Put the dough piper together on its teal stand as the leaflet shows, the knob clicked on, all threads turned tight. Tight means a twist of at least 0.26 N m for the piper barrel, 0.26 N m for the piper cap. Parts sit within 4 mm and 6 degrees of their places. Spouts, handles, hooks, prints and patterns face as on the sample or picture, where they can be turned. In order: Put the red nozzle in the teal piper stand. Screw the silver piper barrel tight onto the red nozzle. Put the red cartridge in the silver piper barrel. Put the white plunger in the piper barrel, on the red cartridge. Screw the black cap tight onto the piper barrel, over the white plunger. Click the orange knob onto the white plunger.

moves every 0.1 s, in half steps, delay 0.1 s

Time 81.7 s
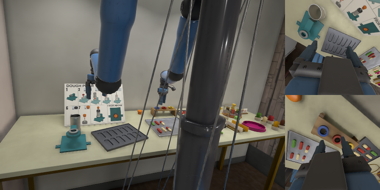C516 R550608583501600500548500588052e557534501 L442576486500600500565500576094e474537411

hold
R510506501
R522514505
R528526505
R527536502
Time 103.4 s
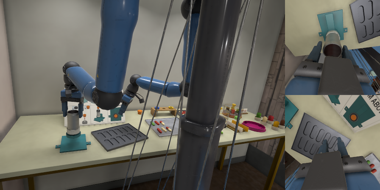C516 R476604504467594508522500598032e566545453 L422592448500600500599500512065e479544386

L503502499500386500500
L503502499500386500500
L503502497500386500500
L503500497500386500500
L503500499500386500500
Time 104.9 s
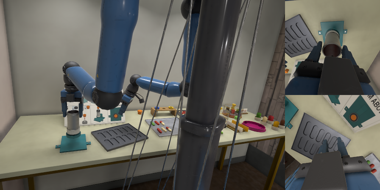C516 R476604504467594508522500598032e566545453 L422592449500600500402500479065e479544387

L503502497500454500500
L501502496499494502500
L501502496499534502500
L501502496499568502493
L501502498499592502504
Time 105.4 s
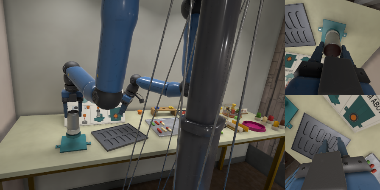C516 R476605504467594508522500598032e566545453 L422592449500600500405501469055e479544387

L501502498499606502500
L501502498500612500500
L501502496500614500500
L501502496500614500500
L501502498500614500500
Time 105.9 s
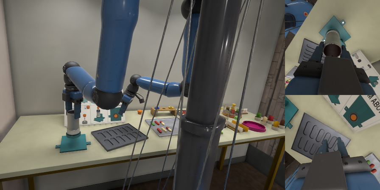C516 R476604504467594508522500598032e566545453 L422592449500600500424501564055e479544387

L501502498502614501500
L501502498502612501500
L501502498502612501500
L501502498500614500500
L501502498500614500500
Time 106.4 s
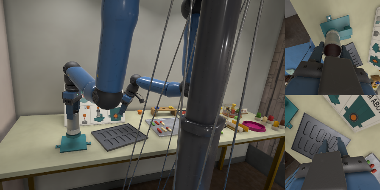C516 R476604504467594508522500598032e566545453 L422592448500600500520501598055e479544387

L501502498500614500500
L501502498500612500500
L501502498501612498500
L501502498501614498500
L501502498500614500500
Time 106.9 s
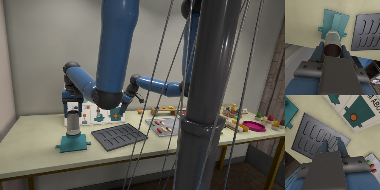C516 R476604504467594508522500598032e566545453 L422592448500600500596500529055e479544386

L501502498500614500500
L501502498500612500500
L501502498500614500500
L501502498500614500500
L501502498498612499500
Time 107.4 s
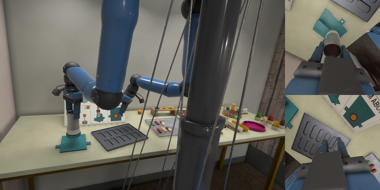C516 R476604504467594508522500598032e566545453 L422593448500600500571500429055e479544386

L501502498498612499500
L501502498498614499500
L501502498500612500500
L501502498500600500500
L501502498500582500500
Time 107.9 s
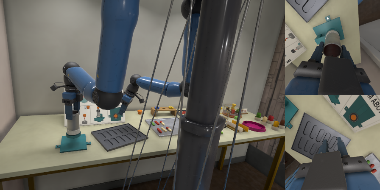C516 R476604504467594508522500598032e566545453 L422593449500600500474501403055e479544386

L501502496500554500500
L501502496500528500500
hold
hold
L501500498500498500511
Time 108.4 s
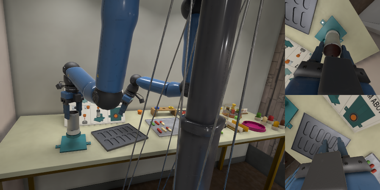C516 R476604504467594508522500598032e566545453 L422593449500600500442501419055e479544386

hold
hold
L503500497500490500500
L505502497500462500500
L504502499500432500500
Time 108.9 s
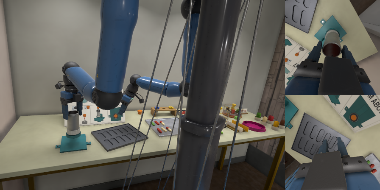C516 R476604504467594508522500598032e566545453 L422593448500600500448501415066e479544386

L503500499500408500500
L503500499500394500500
L503502497498388499500
L503502497498386499500
L503500499500386500500
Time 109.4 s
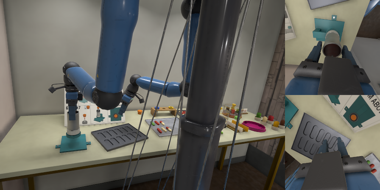C516 R476604504467594508522500598032e566545453 L422593448500600500538500407066e479544387

L503500499500384500500
L503502499500384500500
L503502499499386502500
L503502499500386500500
L501500498500386500500
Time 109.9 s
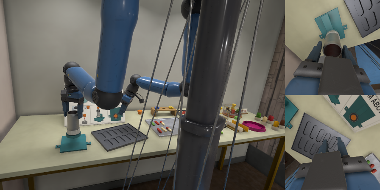C516 R476604504467594508522500598032e566545453 L422593449500600500600500490066e479544387

L501500496500384500500
L503502497500386500500
L503502499500386500500
L503500499500386500500
L503500499500386500500
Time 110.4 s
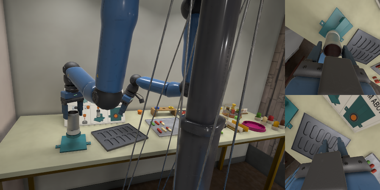C516 R476604504467594508522500598032e566545453 L422593448500600500555500584066e479544387

L503502499500386500500
L503502499500384500500
L503502497500384500500
L503500497500386500500
L503500499499386502500
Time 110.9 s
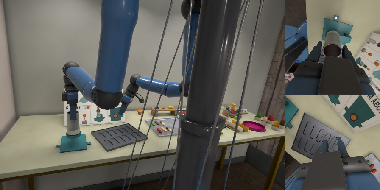C516 R476604504467594508522500598032e566545453 L422593448501600500451500587066e479544387

L503502499499386502500
L503502499500386500500
L503500497500384500500
L501500498500386500483
L503502499502400501500
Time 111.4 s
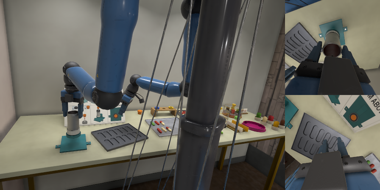C516 R476604504467594508522500598032e566545453 L422592448500600500400500498066e479544387

L503502499501420503500
L503502497500456500500
L503500497500492500500
L501500498500534500500
L501500498500568500500
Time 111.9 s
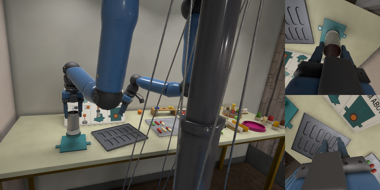C516 R476604504467594508522500598032e566545453 L422593449500600500410500456054e479544386

L501500498500592500493
L501500498500606500504
L501500498500612500500
L501500498500614500500
L501500498500614500500
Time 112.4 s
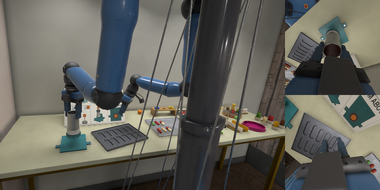C516 R476604504467594508522500598032e566545453 L422593449500600500411500546054e479544387

L501500498500614500500
L501500498500614500500
L501500498500614500500
L501500498500614500500
L501500498500614500500
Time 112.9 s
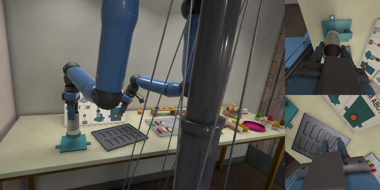C516 R476604504467594508522500598032e566545453 L422593449500600500498500600054e479544387

L501500498500614500500
L501500498500614500500
L501500498500612500500
L501500498500612500500
L501500498500614500500
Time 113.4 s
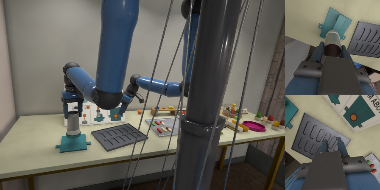C516 R476604504467594508522500598032e566545453 L422593449500600500587500550054e479544386

L501500498500614500500
L501500498500614500500
L501500498500612500500
L501500498500612500500
L501500498500614500500
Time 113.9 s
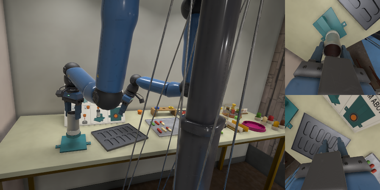C516 R476604504467594508522500598032e566545453 L422593449500600500585500447054e479544386

L501500498500614500500
L501500498500612500500
L501500498500612500500
L501500498500612500500
L501500498500602500500
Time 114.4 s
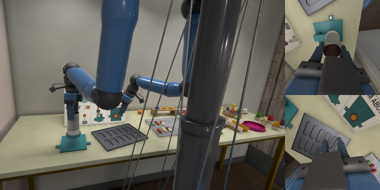C516 R476604504467594508522500598032e566545453 L422593449500600500495500400055e479544386

L503500497500588500500
L505500497500562500500
L506500495500534500500
L506500495500520500500
hold
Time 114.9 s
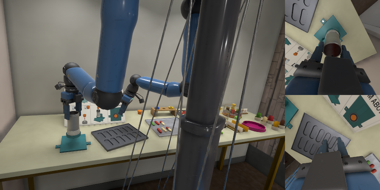C516 R476605504467594508522500598032e566545453 L422593449500600500446500416055e479544387

hold
L504500495500510500516
hold
hold
hold
hold
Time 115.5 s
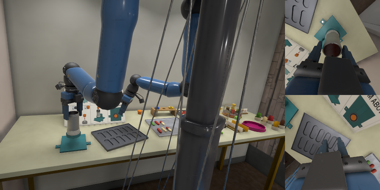C516 R476605504467594508522500598032e566545453 L422593449500600500444500417071e479544386

L503502499
hold
hold
hold
hold
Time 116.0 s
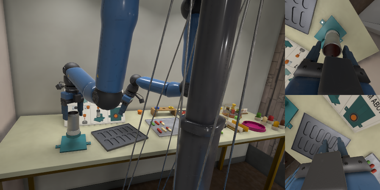C516 R476605504467594508522500598032e566545453 L422593448500600500442500418071e479544386

L503490499
L503476499
L503458499
L505448497500498500500
L511460499499490497500
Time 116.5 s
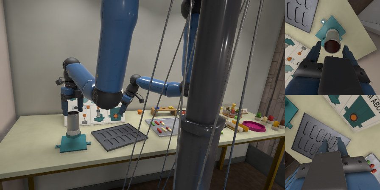C516 R476604504467594508522500598032e566545453 L422586448500600500443500418071e479544387

L520482502497478497497
L539502504497458495500
L556514507498438493500
L570518511499420489500
L574520513500410487496
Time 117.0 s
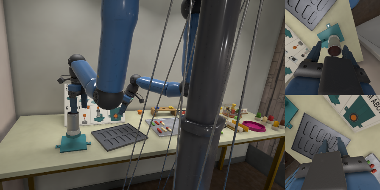C516 R476605504467594508522500598032e566545453 L432584450505600499478500402068e480544387

L568532511500406487500
L560548510502406488500
L555556511505406489500
L551558512507404490496
L549558511509404490500
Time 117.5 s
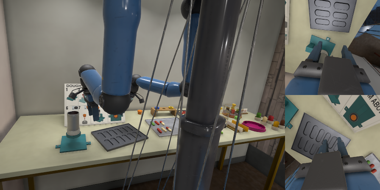C516 R476604504467594508522500598032e566545453 L448595454512599510562500421061e487545379

L548558513511406493500
L545554512512412495500
L539548510511420497500
L529536507507440498500
L518522503504464499497
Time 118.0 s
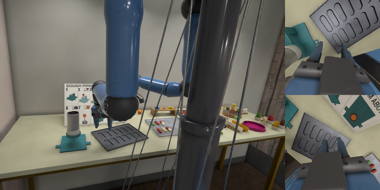C516 R476604504467594508522500598032e566545453 L460609457503597526600500491061e493545367

L508512500502482501500
L504504499
hold
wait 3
B500499500
B498497500
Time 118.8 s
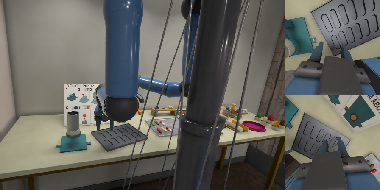C516 R476604504467594508522500598032e566545453 L461611458499596527600500503058e493544365

B495493499
B492489499
B490485499
B488481498
B486478497
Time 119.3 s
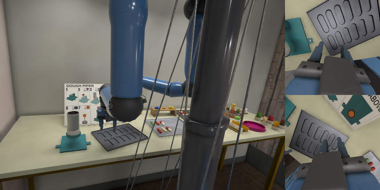C516 R481605505467594508522500597032e572545454 L466611459500596527600500502058e498544366

B484475497
B482472498
B480469498
B479467497
B477465496
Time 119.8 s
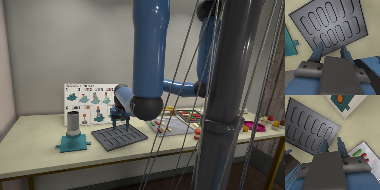C516 R499605511467594508523500597032e589545459 L483611465500596527600500501058e514544371

B475463496
B474460496
B473458496
B472457496
B472457496
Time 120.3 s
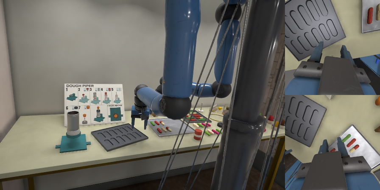C516 R525604518467594509525500597032e614545465 L508611473500596527600500500058e538544379

B472457496
B471456496
B471456495
B472456495
B472456496
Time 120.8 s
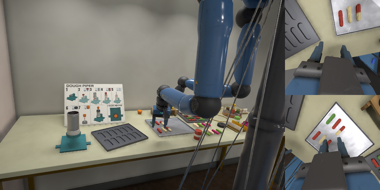C516 R555604526467594509526500596032e642545471 L537611481501596527600500498058e566544387

B472457496
B473459496
B474461496
B476462497
B477464497
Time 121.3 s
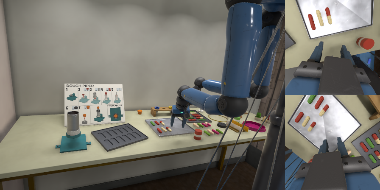C516 R583604534467594510528500596032e670545477 L566611489501596527600500497058e592544394

B479467497
B480470496
B482473497
B484475498
B486478498
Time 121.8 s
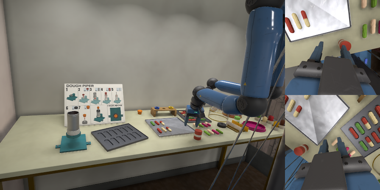C516 R606604539467594510529500596032e691545482 L587611494501596527600500495058e612544399

B488482498
B491486498
B493489499
B495493500
hold
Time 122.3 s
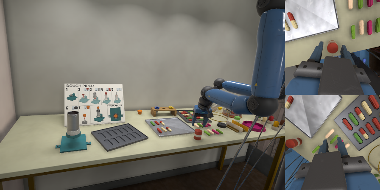C516 R617604542467594510530500595032e703545484 L598611497501596527600500495058e623544402

hold
hold
hold
hold
hold
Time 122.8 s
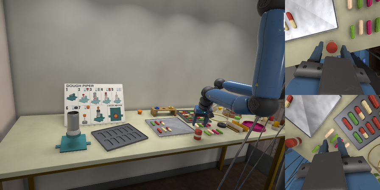C516 R617604541468594510530500596032e703545484 L599611497502596527600500495058e624544402

R504498499 L505506491
L503516482
L504532480
L503542484
L503540490
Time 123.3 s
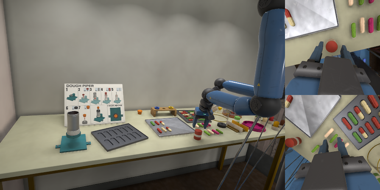C516 R618604542467594510530500596032e703545484 L599615495502596527600500495058e624544400

L504528495
L505514497
hold
R501502496 L503502499
L503502499500500500496
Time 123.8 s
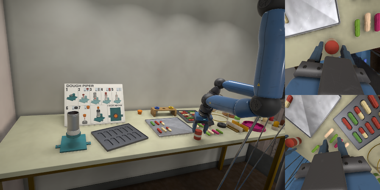C516 R618604542467594510530500596032e703545484 L599621494502596527600500495058e624544400

hold
hold
L503500499
hold
L503502499500500500496
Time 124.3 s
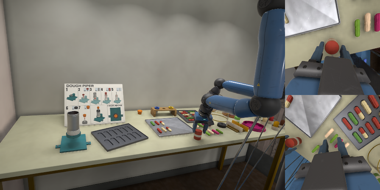C516 R617604542468594510530500596032e703545484 L599621494502596527600500495054e624544400

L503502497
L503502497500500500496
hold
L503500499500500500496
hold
